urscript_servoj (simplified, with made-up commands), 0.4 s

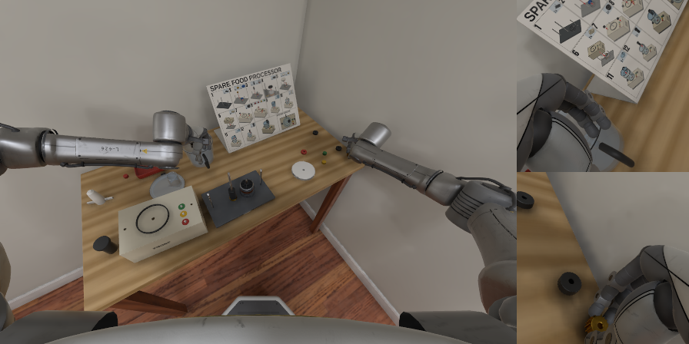R joints 41 49 -57 73 31 -50 66, 759 -420 23, 1 -1 -100, 95 -32 1, 15, tips 16 34 135, 26 65 136, 6 66 135, -11 44 63. L joints 65 62 -88 118 32 -60 86, 638 201 151, 0 1 -100, -100 9 0, 58, tips 13 -14 134, 26 -88 136, 7 -88 136, -11 -43 71. Torso joints 832. Base. Head 0 52. Camera 132 0 684, 62 0 -79, 0 -100 0
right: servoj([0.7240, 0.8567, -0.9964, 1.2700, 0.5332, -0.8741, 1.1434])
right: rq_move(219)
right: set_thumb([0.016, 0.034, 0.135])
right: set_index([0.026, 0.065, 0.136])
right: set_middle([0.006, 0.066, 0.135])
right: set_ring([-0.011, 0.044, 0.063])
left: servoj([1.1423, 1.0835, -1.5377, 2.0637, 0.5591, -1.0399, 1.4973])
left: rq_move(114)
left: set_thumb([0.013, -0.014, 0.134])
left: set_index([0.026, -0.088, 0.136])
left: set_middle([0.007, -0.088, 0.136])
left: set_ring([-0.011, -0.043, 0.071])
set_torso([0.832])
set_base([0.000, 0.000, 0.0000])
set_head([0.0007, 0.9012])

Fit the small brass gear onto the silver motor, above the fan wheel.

right: servoj([0.7534, 0.9550, -0.9829, 1.5354, 0.5662, -1.0326, 1.1768])
right: rq_move(255)
right: set_thumb([0.016, 0.045, 0.132])
right: set_index([0.025, 0.060, 0.134])
right: set_middle([0.006, 0.060, 0.133])
right: set_ring([-0.011, 0.046, 0.061])
left: rq_move(113)
left: set_thumb([0.012, -0.014, 0.134])
left: set_ring([-0.011, -0.044, 0.071])
set_base([0.000, 0.000, -0.0004])
